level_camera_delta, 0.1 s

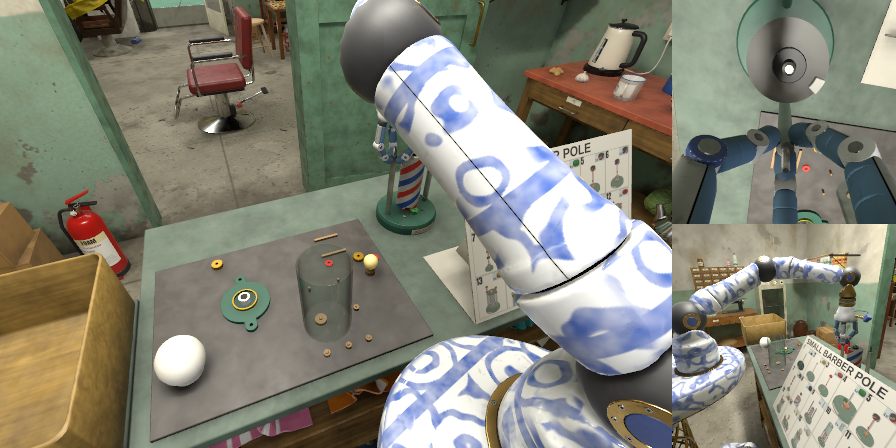R 123 389 665, 0 100 0, 1 0 -100, 9, tips 0 -12 146, 12 6 147, -10 7 145. Base. Camera 589, -1 66 75, 100 1 0

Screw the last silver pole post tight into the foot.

R500497500500505500491t500509495i486492492m512492492 B500500500
